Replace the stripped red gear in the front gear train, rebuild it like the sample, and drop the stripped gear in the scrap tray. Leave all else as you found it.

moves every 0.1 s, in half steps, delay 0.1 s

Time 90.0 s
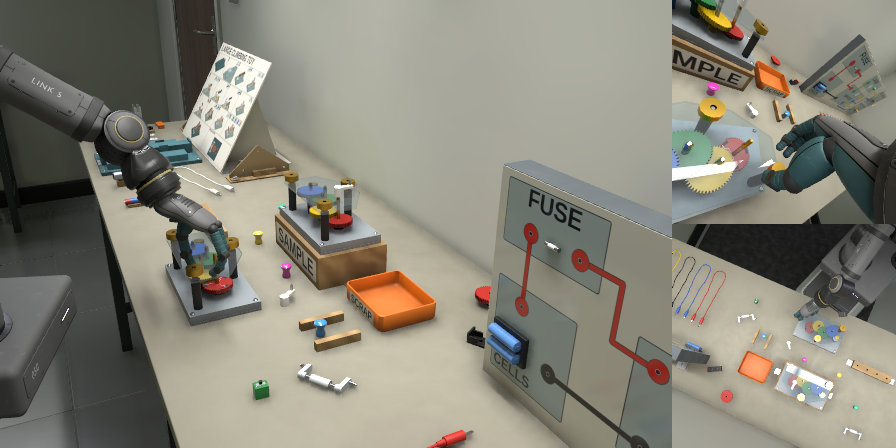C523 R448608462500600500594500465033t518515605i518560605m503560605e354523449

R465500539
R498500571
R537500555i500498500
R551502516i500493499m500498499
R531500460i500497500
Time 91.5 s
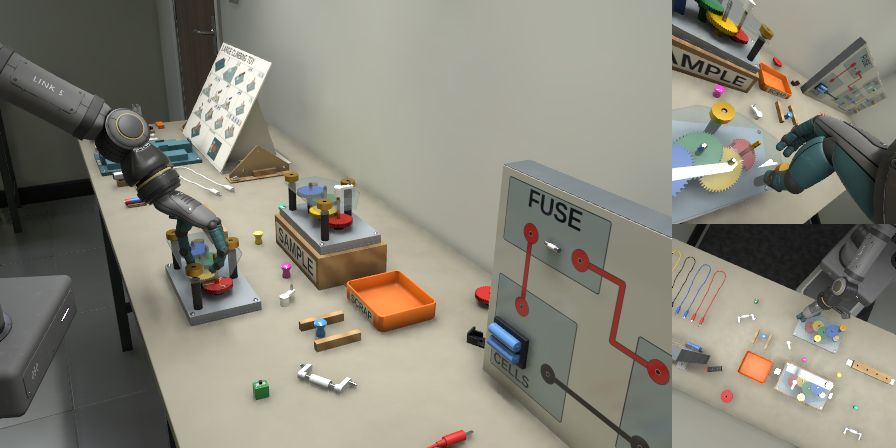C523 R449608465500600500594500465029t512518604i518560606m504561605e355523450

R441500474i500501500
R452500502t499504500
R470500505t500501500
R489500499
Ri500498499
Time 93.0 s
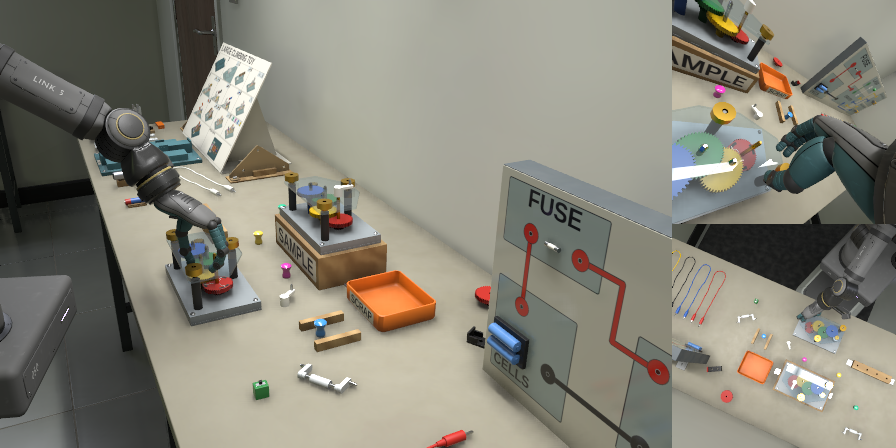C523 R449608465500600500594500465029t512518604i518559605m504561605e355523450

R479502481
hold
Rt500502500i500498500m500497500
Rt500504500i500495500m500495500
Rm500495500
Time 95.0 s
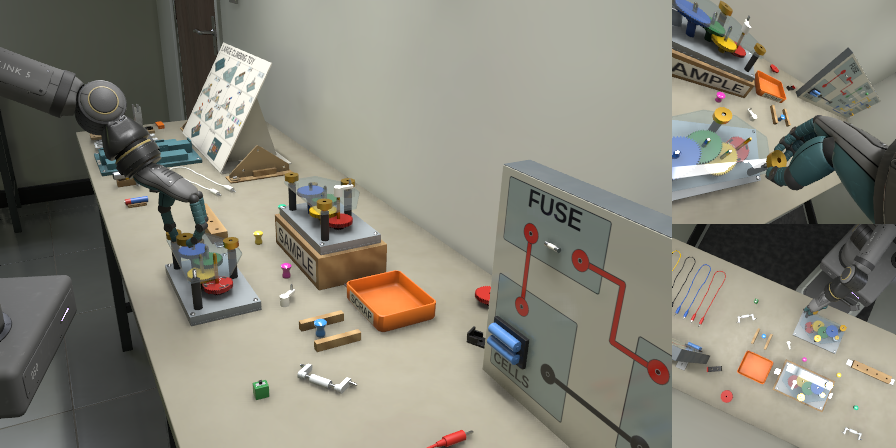C523 R441596468500600500595500468018t512523604i518554605m503553605e342525450

R416510602500490500500
R416528602501490502500
R418542598501490502500
R421558592501490502500
R427572587500490500500
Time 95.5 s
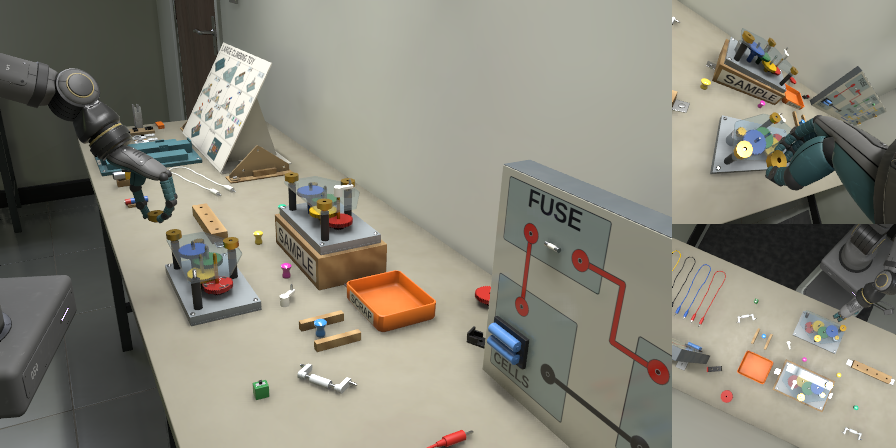C523 R424598490500600500597500475017t513523604i518554605m503553605e335527449

R437590573500492500500
R448602559500492500500e578484544
R462600536501494502500e586486545
R476588521e572492546
R487564509504496502500e541500544
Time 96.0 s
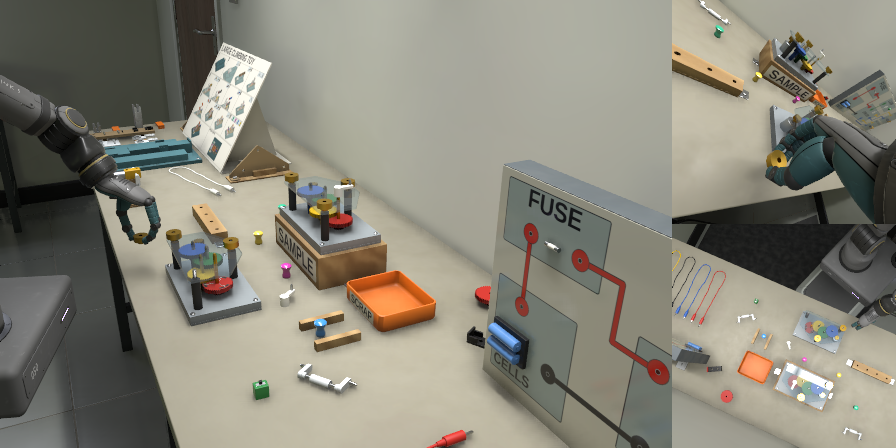C523 R412616505501600498598499480017t513523604i518554605m503553605e344525456

R491544502
R493524495501498502500
hold
hold
hold
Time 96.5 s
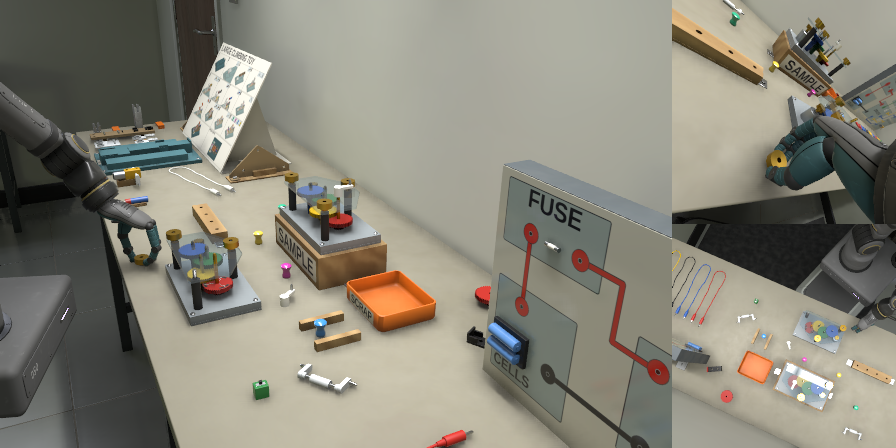C523 R411626507500600500598500482017t513523604i518554605m503553605e348526462

hold
R496498495
Rt501511497i499492498m501497499
Rt500504499i500497499m500499499
Rt500499500i500501500m500501500
Rt500499500i500501500
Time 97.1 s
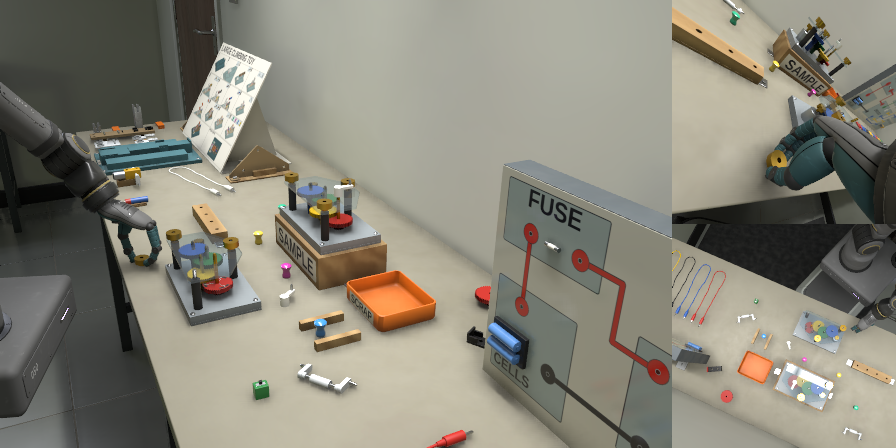C523 R411626507500600500598500482018t513523604i518554605m503553605e348526462

Rt500498500i500502500m500502500
Rt500498500i500502500m500503500
Rt500495500i500505500m500506500
Rt500494500i500507500m500509500
hold
hold
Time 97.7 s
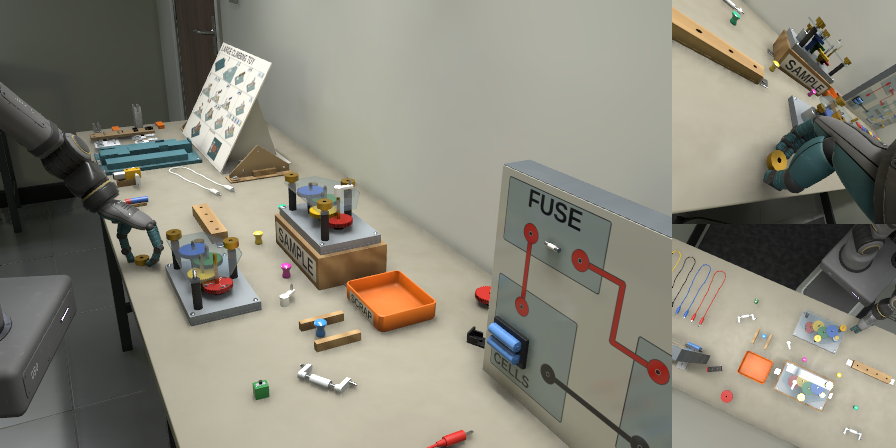C523 R411626507500600500598500482030t512517604i518560605m503559605e348526462

Rt500499500
hold
R495494494
R495478494
R496460493e517490467
R502436490e497492460
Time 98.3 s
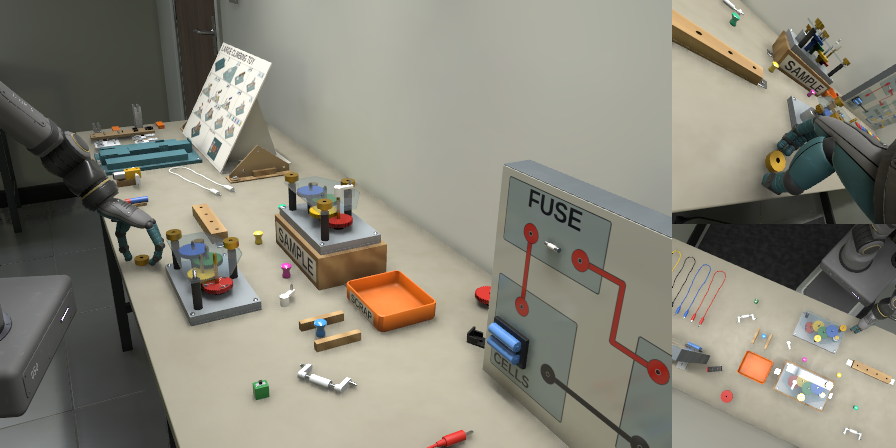C523 R411625507500600500598500482036t512515604i518564605m503564605e348526461

R508418488500502500500e473500465
R522404483500504500500
R542398475500508500500
R565406465500508500500
R582418458499510498500
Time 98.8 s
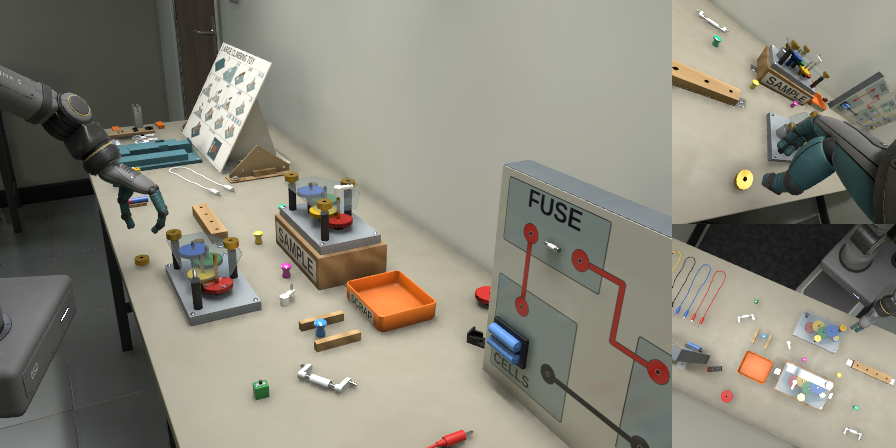C523 R416607505499600500598501479036t512515604i518564605m503564605e342526453

R596436452499510498500
R605450447499510498500
R609468446500510500500
R612484443500512500500
R609508446499512498500
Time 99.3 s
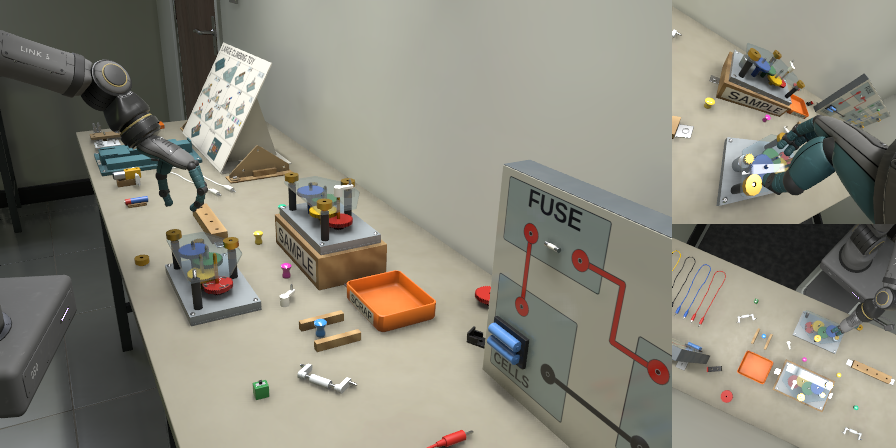C523 R437595495499600500596501473036t512515604i518564605m503564605e348524453

R602532449500512497500
R577554460500508497500
R544568475502506499500t500501500i500499500
R518564487t501502500
R502548496t501506499i500496499m501498499
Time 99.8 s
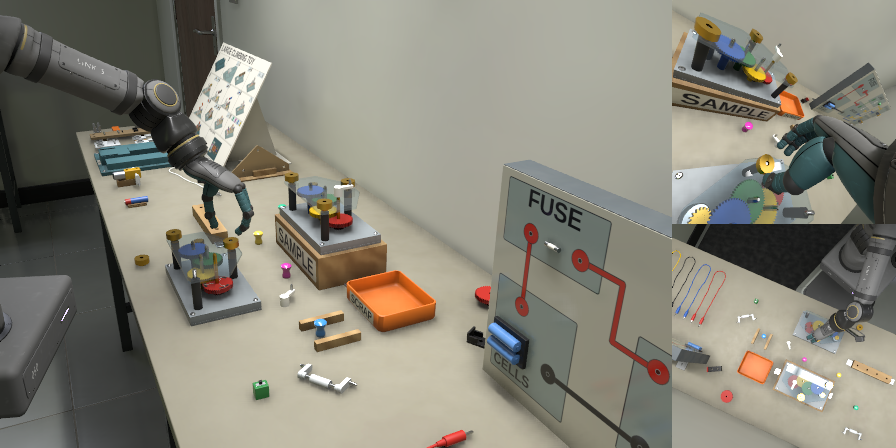C523 R455603487499600500594501466036t512515604i518563605m503564605e368524450

R497528497t500503500i500498500m501497500
R496514498t500503500i500498500m500499500
Rt500507499i500495500m500498500
Rt500501500i500499500m499500500
Rt500498500i500501500m500499500
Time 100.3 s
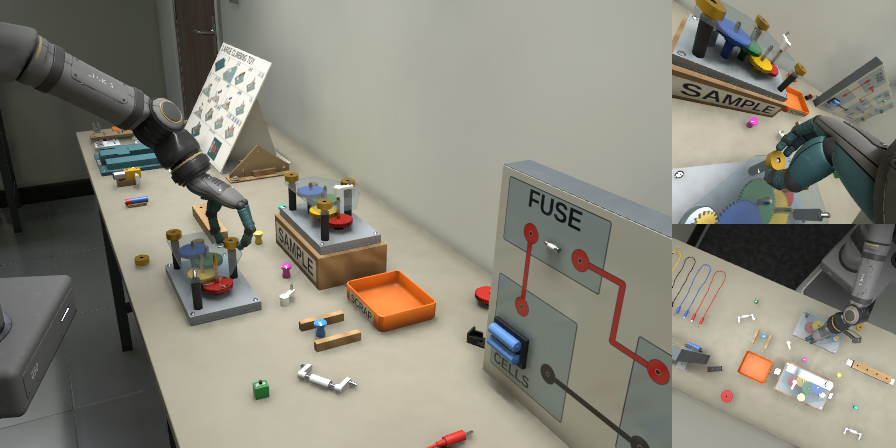C523 R455608487500600500594500466026t513521604i518559605m503562605e373525449

hold
R494498511
R489498536
R502500536
R529500515
R532502470
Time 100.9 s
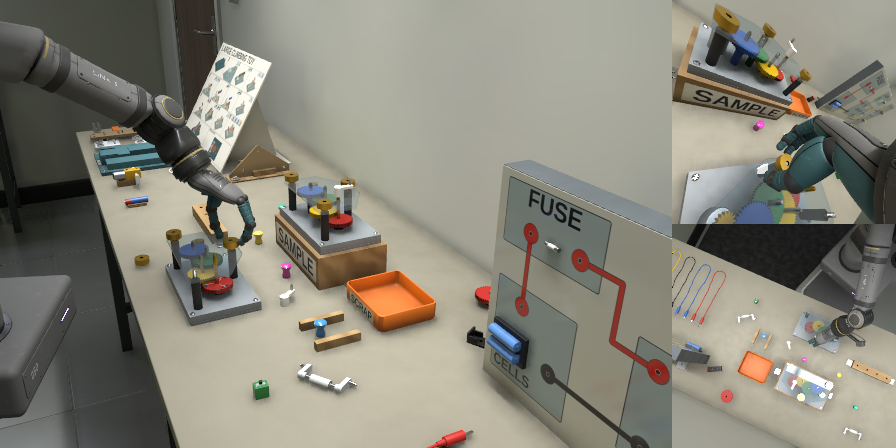C523 R455608492500600500594500466031t513518604i518561605m503563605e375525449

R509500428m500498500
R471500427m500499500
R442498460
R454500514t495506500
R482500565t498503500
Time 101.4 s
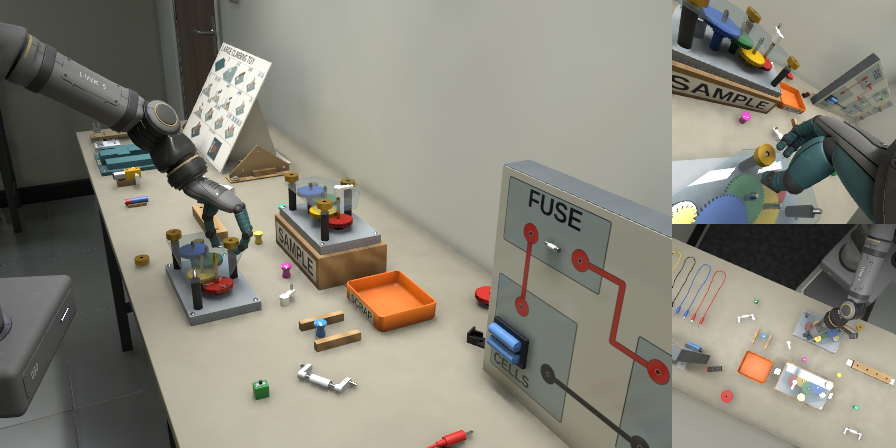C523 R454608483500600500594500465031t514517604i518561605m503560605e370524449

R524500564t499501500
R549500535500500500500i501494500
R540502482i500496500
R511500430i500499500
R473500429
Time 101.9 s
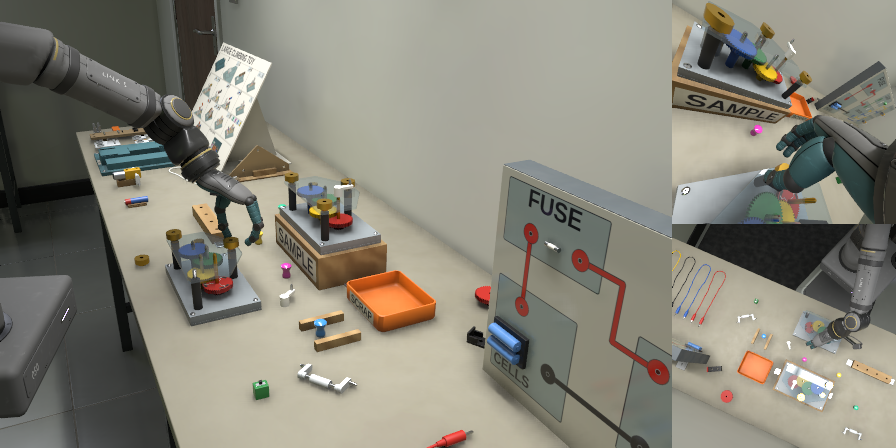C523 R459608489500600500594500465029t513518604i518560606m503561605e378526449

R443498459
R454500514
R482500565
R522500565e593522491
R550502536
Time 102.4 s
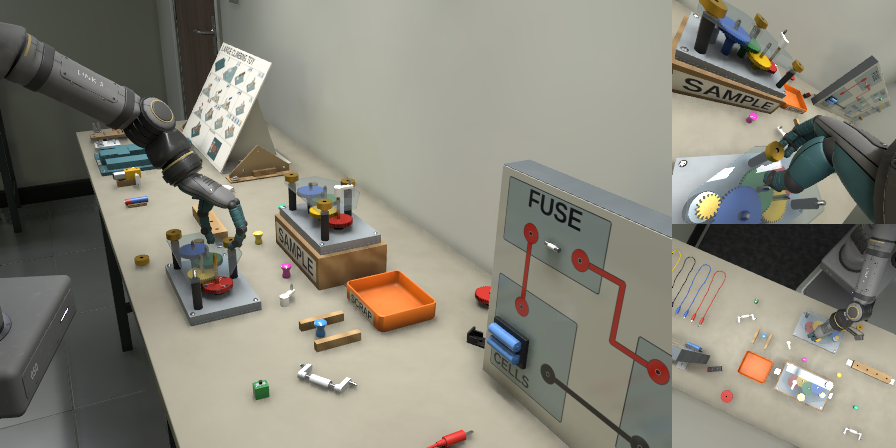C523 R454608489500600499594500465034t512518604i518564606m503565606e373525449

R540500482i500496499
R511500430i500499500
R473498429
R443500459
R454500514
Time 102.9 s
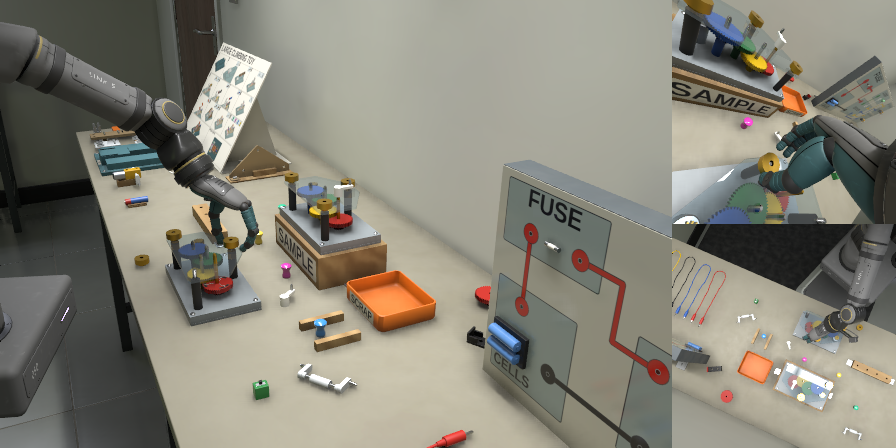C523 R456608483500600500594500465033t514515605i518561605m503561605e373525448

R482500565
R524500564
R550500536
R540500482i500496499
R511500430i500499500
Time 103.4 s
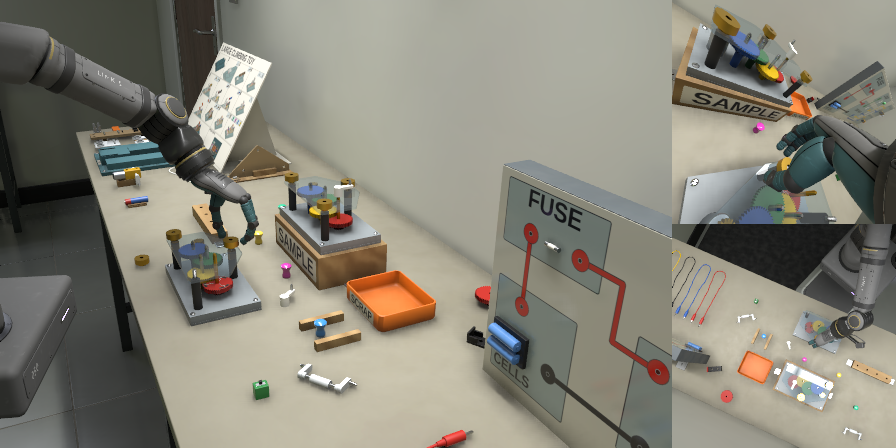C523 R457608492500600500594500465031t512518604i518561606m503562605e377526449

R471500427
R443500459
R454500514
R482500565
R524500564
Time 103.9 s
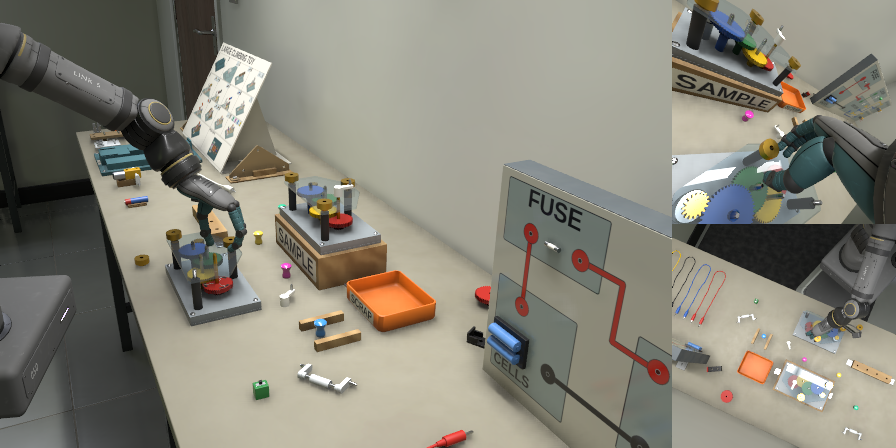C523 R452608485500600500594500465031t512518604i517563606m503561605e368524450

R549500535e599528483
R540500482i500496499
R511500430i500499500
R473498429
R443500459
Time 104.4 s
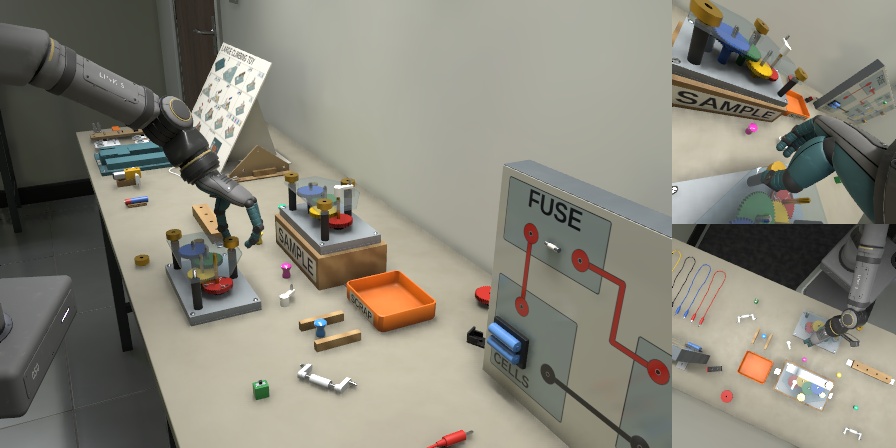C523 R458608486500600500594500465034t517514605i518560605m503561605e377526447

R454500514
R481500564
R522500565
R549500535
R540502482i500496499
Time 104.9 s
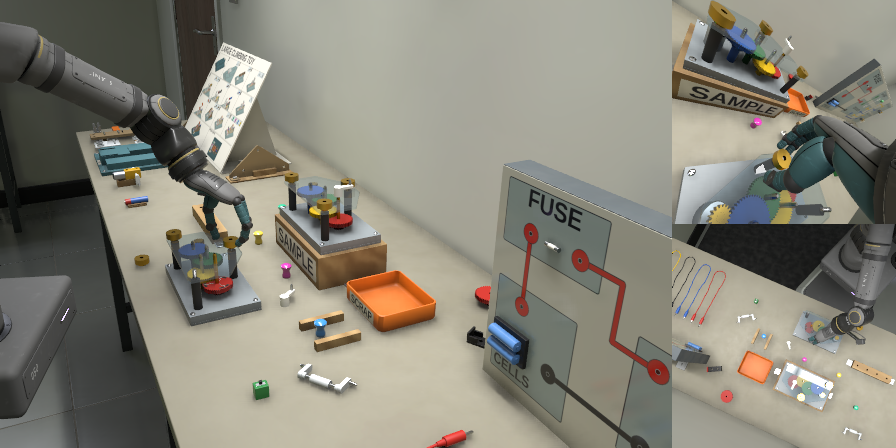C523 R455608491500600500594500465033t512518604i518562606m503565606e374525448

R512500429
R473498429
R443498459i500501500
R454500514
R481500564
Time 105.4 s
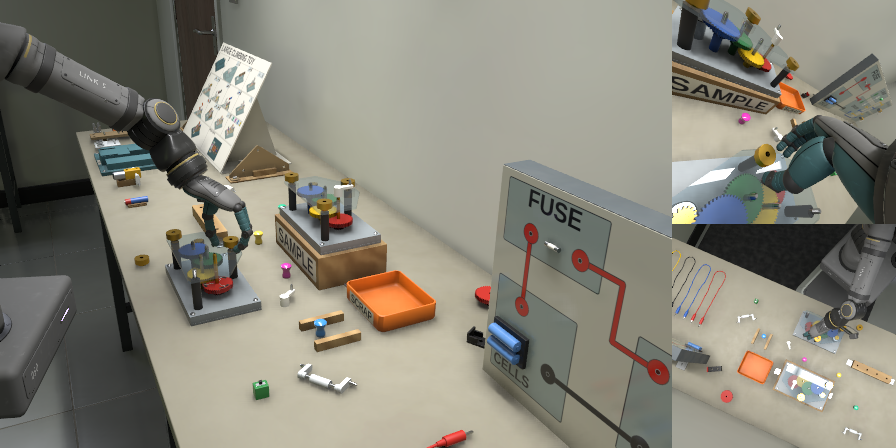C523 R454608483500600500594500465031t513517605i517560605m503561605e370524449

R524500564
R549500535i501494500e604528479
R540502482
R511500430i500499500
R473498429
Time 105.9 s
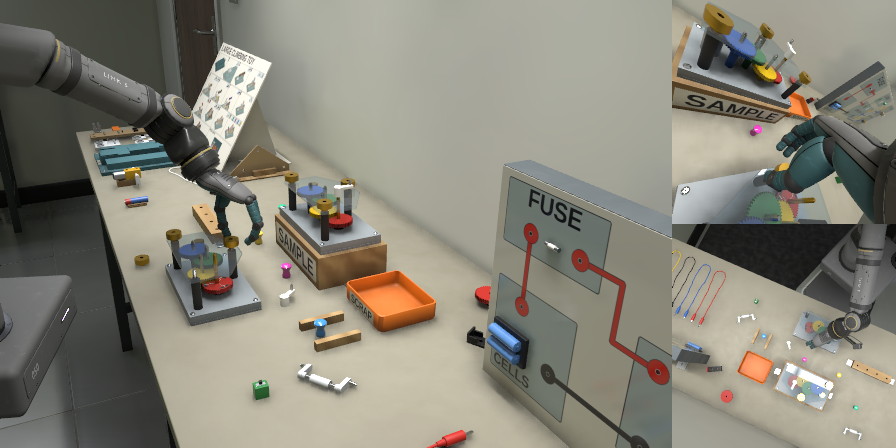C523 R459608489500600500594500465030t512518604i518560606m503561605e380526447

R443498459
R454498514
R481500564
R521500564
R550500533i501494499
